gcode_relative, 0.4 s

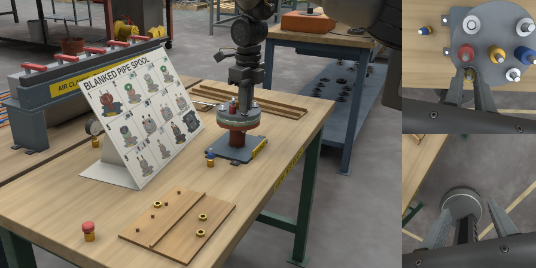R 426 -328 318, 0 0 -100, -27 -96 0, 57. L 540 117 153, 0 0 -100, 23 -97 0, 16. Base. Camera -201 807 541, 73 -53 -42, -59 -81 0

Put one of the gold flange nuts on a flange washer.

T2 G91 G1 X0.3 Y-0.1 Z-0.5 A0.1 B0.0 C-50.7 S12.7
